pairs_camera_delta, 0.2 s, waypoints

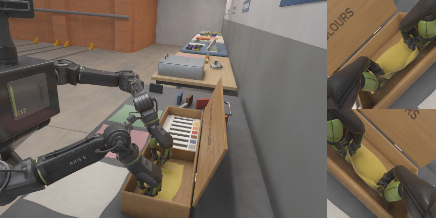R -56 256 713, -18 86 47, 98 16 8, 0, tips 16 43 123, 22 55 126, 5 54 124, -13 50 122, -28 52 109. L -23 193 842, -18 92 35, -89 -31 35, 0, tips 15 -44 123, 21 -57 126, 5 -55 125, -12 -51 122, -28 -53 109. Base. Camera 1357, 7 -92 -39

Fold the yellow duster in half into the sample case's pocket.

R: position x=+1 y=-1 z=+0 rotation rx=-0.3 ry=-0.2 rz=+0.3 grip=+3 thumb thumb_x=-1 thumb_y=-8 thumb_z=+1 index index_x=-1 index_y=+4 index_z=+0 middle middle_x=-1 middle_y=+6 middle_z=+1 ring ring_x=+0 ring_y=+9 ring_z=+0 little little_x=+0 little_y=+11 little_z=+0 | L: position x=+1 y=-1 z=+0 rotation rx=-0.3 ry=+0.1 rz=-0.3 grip=+7 thumb thumb_x=+0 thumb_y=+9 thumb_z=+1 index index_x=+0 index_y=-2 index_z=+0 middle middle_x=-1 middle_y=-5 middle_z=+1 ring ring_x=+0 ring_y=-9 ring_z=+0 little little_x=+0 little_y=-7 little_z=+0 | base forward=+0 left=+0 turn_left=+0.0
